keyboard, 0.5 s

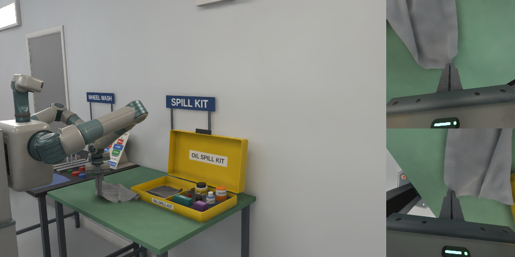R -533 633 1708, 0 100 0, 98 0 22, 1. L -587 627 1946, 4 100 2, -97 4 -25, 2. Base. Camera 697, 0 16 99, 100 1 0

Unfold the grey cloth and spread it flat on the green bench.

R> d4 r88 w13 q3 x1 L> a12 r87 w20 q2 j1 x2
